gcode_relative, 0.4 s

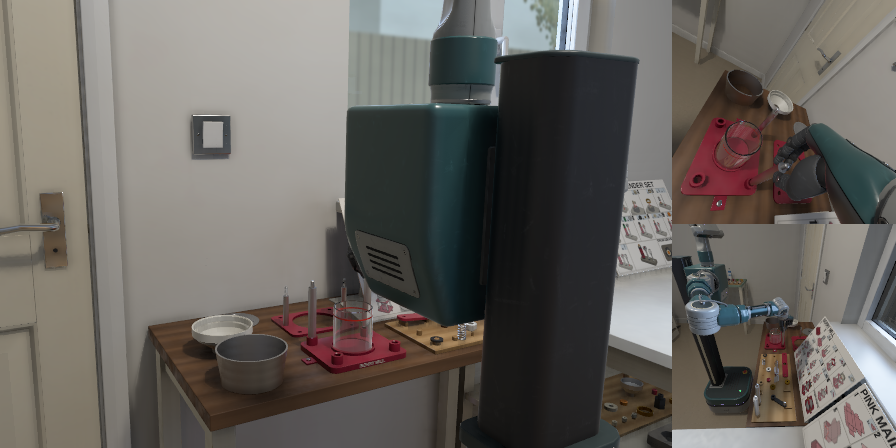R 491 -173 146, 1 6 -100, 38 92 6, 7, tips 15 36 124, 24 57 126, 6 57 125, -10 43 56, -22 42 51. Base. Camera -461 449 445, 86 -49 -18, -49 -87 2

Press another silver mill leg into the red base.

G91 G1 X0.3 Y-0.3 Z-7.0 A0.1 B0.0 C0.0 S0.0
